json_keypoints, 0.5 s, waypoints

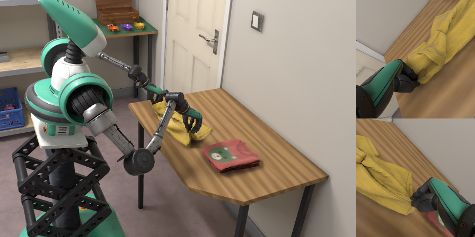R 540 -152 841, 0 0 -100, 99 15 0, 0, tips 13 38 125, 21 51 126, 3 50 126, -13 47 121, -28 49 109. L 526 214 775, 4 -2 -100, -94 34 -5, 0, tips 13 -44 124, 22 -51 126, 4 -45 124, -13 -47 122, -28 -49 110. Base. Camera -210 -1483 1799, 39 76 -51, 90 -43 5
{"right": {"points": [539.7, -152.0, 961.1, 530.3, -153.9, 841.1, 550.1, -150.9, 841.1], "thumb": [13.3, 38.3, 125.1], "index": [21.3, 50.5, 125.7], "middle": [3.3, 50.1, 125.7], "ring": [-12.6, 47.1, 121.5], "little": [-28.1, 49.4, 108.7]}, "left": {"points": [520.6, 216.2, 895.1, 516.6, 217.7, 774.8, 535.3, 210.9, 775.7], "thumb": [13.5, -43.5, 123.9], "index": [21.8, -50.8, 125.8], "middle": [3.6, -45.2, 123.5], "ring": [-12.6, -46.9, 121.9], "little": [-27.6, -48.7, 109.5]}, "base": [0.0, 0.0, 0.000]}

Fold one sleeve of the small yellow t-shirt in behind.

{"right": {"points": [542.1, -152.3, 972.7, 532.7, -154.2, 852.7, 552.4, -151.1, 852.8], "thumb": [21.6, 84.3, 97.7], "index": [18.2, 23.2, 111.5], "middle": [5.5, 37.5, 118.4], "ring": [-12.6, 47.1, 121.4], "little": [-27.9, 49.3, 108.7]}, "left": {"points": [519.9, 216.5, 905.8, 516.9, 217.8, 785.4, 535.8, 211.1, 786.6], "thumb": [21.4, -84.8, 97.4], "index": [17.9, -23.6, 112.0], "middle": [5.1, -36.5, 118.8], "ring": [-12.6, -46.8, 121.9], "little": [-27.5, -48.6, 109.5]}, "base": [0.1, 0.0, 0.000]}
